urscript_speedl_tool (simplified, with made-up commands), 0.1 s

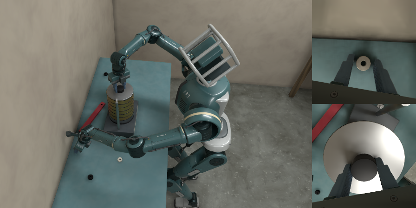R -147 1082 1096, 0 100 0, 80 0 60, 43. L -375 1336 860, -42 90 10, 24 0 97, 36. Base. Camera 1353, 4 74 67, 100 -5 0

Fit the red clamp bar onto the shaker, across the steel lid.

right: speedl(in_tool([0.000, 0.000, 0.000, 0.00, 0.00, 0.00]), a=5)
right: rq_move(127)
left: speedl(in_tool([0.000, 0.000, 0.000, 0.00, 0.00, 0.00]), a=5)
left: rq_move(254)
set_base([0.000, 0.000, 0.00])
